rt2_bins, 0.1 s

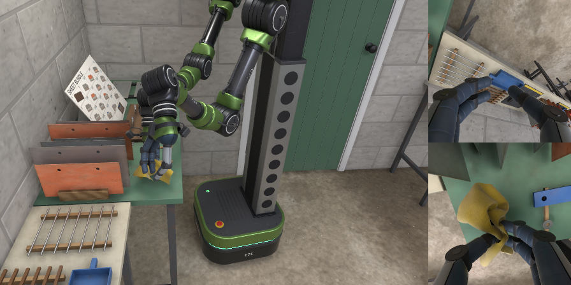R 490 332 887, -1 -1 -100, -24 -97 1, 0, tips 0 -4 144, 12 8 145, -12 8 146. L 505 594 1056, 31 24 -92, -40 91 10, 24, tips 0 21 146, 12 -20 146, -12 -20 146. Base. Camera 536 1246 1583, -24 -80 -56, -97 25 5

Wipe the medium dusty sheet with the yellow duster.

0 128 128 117 128 128 128 254 128 128 128 128 128 128 128 128 128 128 128 128 128 128 128 207 128 128 128 128 128 128 128 128 128 128 128 128
